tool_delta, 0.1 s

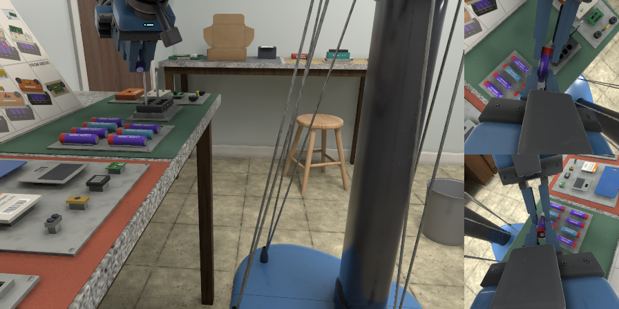R -203 47 736, 40 57 -71, -87 0 -49, 17. L -182 67 699, -30 79 54, 87 0 49, 18. Base. Camera 1001, 0 35 94, 100 0 0

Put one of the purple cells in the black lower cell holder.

R501500500500500500495 L500500500500500500510
